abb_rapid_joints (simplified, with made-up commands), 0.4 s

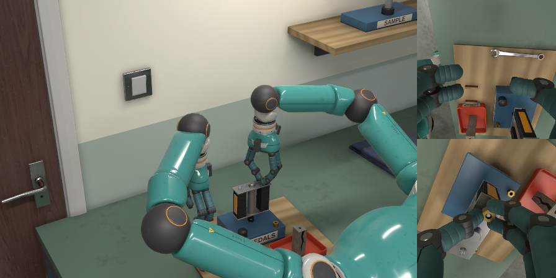R joints 133 48 -72 90 113 -102 -123, 475 -35 1056, -1 1 -100, -95 -31 1, 2, tips 0 -11 145, 12 8 146, -12 8 146. L joints 153 82 -99 107 -57 98 40, 438 233 1082, 0 1 -100, 97 -26 0, 46, tips 0 32 129, 12 -31 131, -12 -31 131. Torso joints 385. Base. Camera -500 986 1962, 67 -57 -49, -65 -76 -1
T_ROB_R: MoveAbsJ [133.3,48.2,-71.6,89.9,112.7,-101.9,-123.4], v10, fine, tool0;
T_ROB_R: g_MoveTo 2.0;
T_ROB_R: Set_thumb [0.0,-11.1,144.7];
T_ROB_R: Set_index [11.5,8.3,145.9];
T_ROB_R: Set_middle [-11.5,7.7,146.4];
T_ROB_L: MoveAbsJ [153.3,82.3,-98.7,107.2,-57.2,97.6,39.8], v10, fine, tool0;
T_ROB_L: g_MoveTo 46.0;
T_ROB_L: Set_thumb [0.0,32.1,129.2];
T_ROB_L: Set_index [11.5,-30.9,130.8];
T_ROB_L: Set_middle [-11.5,-31.1,131.0];
Set_torso [385.0];
Set_base [0.0,0.0,0.0];

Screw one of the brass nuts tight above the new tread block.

T_ROB_R: MoveAbsJ [136.3,49.5,-76.2,90.5,115.0,-99.0,-85.3], v50, fine, tool0;
T_ROB_R: g_MoveTo 0.0;
T_ROB_R: Set_thumb [0.0,-3.4,141.9];
T_ROB_R: Set_index [11.5,1.5,144.0];
T_ROB_R: Set_middle [-11.5,-0.2,143.6];
T_ROB_L: MoveAbsJ [153.3,82.2,-98.7,107.1,-57.2,97.6,39.9], v10, fine, tool0;
T_ROB_L: Set_thumb [0.0,32.4,130.1];
T_ROB_L: Set_index [11.5,-31.0,130.7];
T_ROB_L: Set_middle [-11.5,-31.2,130.9];
Set_base [-0.1,-0.1,0.0];
